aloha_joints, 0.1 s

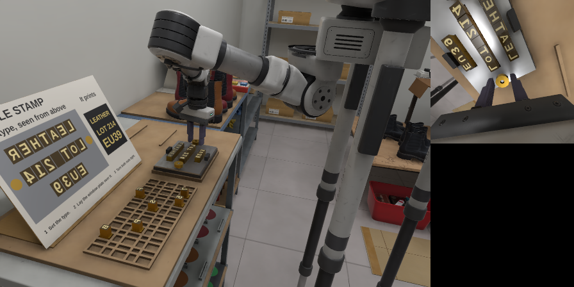R joints -40 111 105 131 82 66 -162, 575 -134 60, 0 0 -100, 97 -25 0, 35. Torso joints 677. Base. Camera 264 805 502, 23 -88 -42, -96 -28 6
[-0.699, 1.941, 1.829, 2.286, 1.437, 1.144, -2.822, 0.31, 0.677, 0.000, 0.000, 0.000]

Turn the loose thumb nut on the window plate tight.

[-0.696, 1.944, 1.837, 2.285, 1.439, 1.135, -2.918, 0.13, 0.677, 0.000, 0.000, 0.000]
